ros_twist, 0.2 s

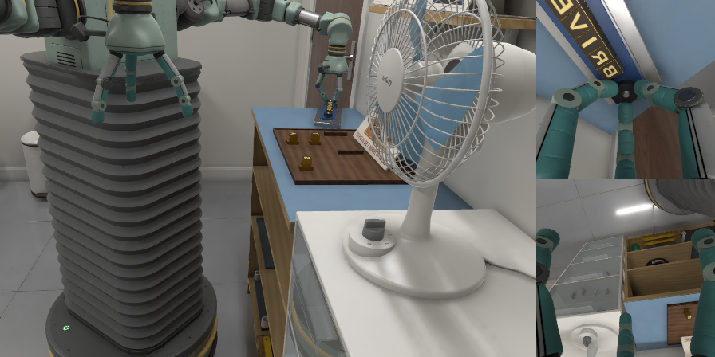R 384 -239 199, 0 0 -100, 0 100 0, 142, tips 0 -82 147, 71 41 147, -71 41 147. L 333 649 53, 0 0 -100, -91 -41 0, 21, tips 0 19 146, 15 -9 146, -17 -10 146. Base. Camera 950 -710 391, -49 77 -41, 83 55 5

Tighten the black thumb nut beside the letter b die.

right_twist: {linear: {x: 0.000, y: 0.000, z: 0.000}, angular: {x: 0.00, y: 0.00, z: 0.00}}
right_gripper: {position: 0.142}
right_thumb: {thumb_x: 0.000, thumb_y: 0.000, thumb_z: 0.000}
right_index: {index_x: 0.000, index_y: 0.000, index_z: 0.000}
right_middle: {middle_x: 0.000, middle_y: 0.000, middle_z: 0.000}
left_twist: {linear: {x: 0.000, y: 0.000, z: 0.000}, angular: {x: -0.01, y: 0.00, z: -0.63}}
left_gripper: {position: 0.005}
left_thumb: {thumb_x: 0.000, thumb_y: 0.000, thumb_z: 0.000}
left_index: {index_x: 0.000, index_y: 0.000, index_z: 0.000}
left_middle: {middle_x: 0.000, middle_y: 0.000, middle_z: 0.000}
cmd_vel: {linear: {x: 0.000, y: 0.000}, angular: {z: 0.00}}
